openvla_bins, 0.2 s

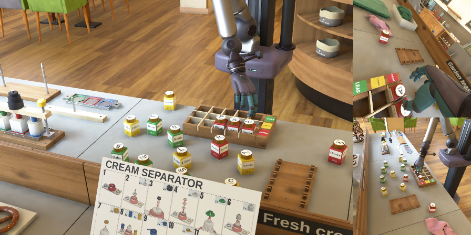R 260 -32 1574, 5 88 48, 30 45 -84, 59, tips 15 10 124, 24 83 126, 6 83 126, -10 40 65, -22 40 58. Base. Camera 881, -5 -88 -48

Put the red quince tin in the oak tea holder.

161 134 111 129 134 131 156 128 128 128 128 128 128 128 128 128 128 128 128 128 128 128 128 128 128
